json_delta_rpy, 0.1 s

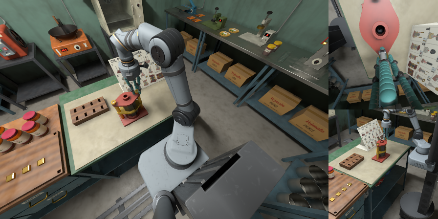R 506 4 226, 1 0 -100, 81 58 1, 29. Base. Camera -2 129 748, 46 -31 -83, -56 -83 0

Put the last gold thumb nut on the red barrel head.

{"arm": {"position": {"x": -0.8, "y": 0.4, "z": 0.0}, "rotation": {"roll": -0.1, "pitch": 0.0, "yaw": -10.8}, "grip": 0.16}}
